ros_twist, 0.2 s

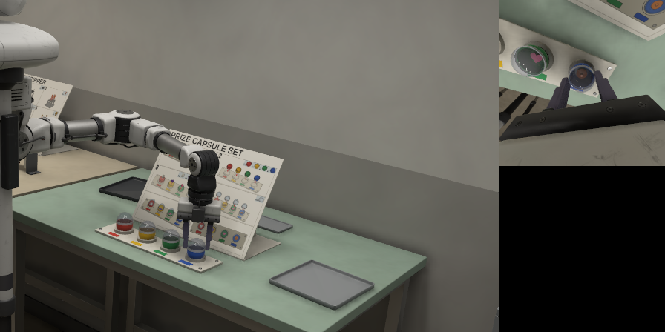R 526 -418 909, 0 0 -100, 56 -83 0, 47. Base. Camera -867 -1486 1610, 80 53 -26, 57 -81 10

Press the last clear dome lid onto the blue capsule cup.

twist: {linear: {x: 0.000, y: 0.004, z: -0.016}, angular: {x: 0.00, y: 0.00, z: 0.00}}
gripper: {position: 0.040}
cmd_vel: {linear: {x: 0.000, y: 0.000}, angular: {z: 0.00}}
